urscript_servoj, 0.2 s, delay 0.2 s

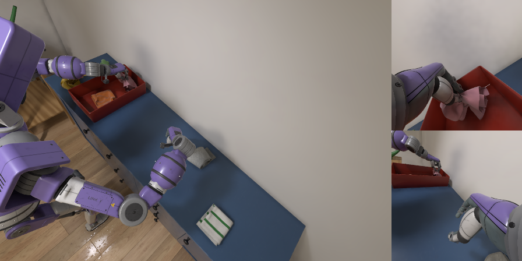R joints 73 60 -34 85 102 -74 -26, 527 -287 142, -15 28 -95, 74 67 8, 26, tips 15 18 124, 15 75 125, 6 43 74, -10 40 66. L joints 86 50 -68 97 22 -51 61, 658 223 103, 37 0 -93, -93 0 -37, 0, tips 12 -35 125, 25 -48 125, 6 -51 125, -10 -43 56. Torso joints 419. Base. Camera 180 -614 1000, 49 26 -83, 67 -73 16
servoj([1.2702, 1.0458, -0.5937, 1.4815, 1.7873, -1.2899, -0.4546]) # right
rq_move(186) # right
set_thumb([0.015, 0.018, 0.124]) # right
set_index([0.015, 0.075, 0.125]) # right
set_middle([0.006, 0.043, 0.074]) # right
set_ring([-0.010, 0.040, 0.066]) # right
servoj([1.4927, 0.8775, -1.1784, 1.7003, 0.3840, -0.8965, 1.0657]) # left
rq_move(255) # left
set_thumb([0.012, -0.035, 0.125]) # left
set_index([0.025, -0.048, 0.125]) # left
set_middle([0.006, -0.051, 0.125]) # left
set_ring([-0.010, -0.043, 0.056]) # left
set_torso([0.419])
set_base([0.000, 0.000, 0.0000])

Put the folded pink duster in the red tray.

servoj([1.2720, 1.0465, -0.5931, 1.4824, 1.7873, -1.2909, -0.4534]) # right
set_thumb([0.015, 0.019, 0.124]) # right
set_middle([0.006, 0.044, 0.074]) # right
set_ring([-0.010, 0.040, 0.067]) # right
servoj([1.4572, 0.9128, -1.1843, 1.7595, 0.3603, -0.9070, 1.1043]) # left
set_thumb([0.018, -0.068, 0.111]) # left
set_index([0.019, -0.034, 0.118]) # left
set_middle([0.005, -0.037, 0.117]) # left
set_ring([-0.010, -0.042, 0.056]) # left
set_base([0.000, 0.000, -0.0001])
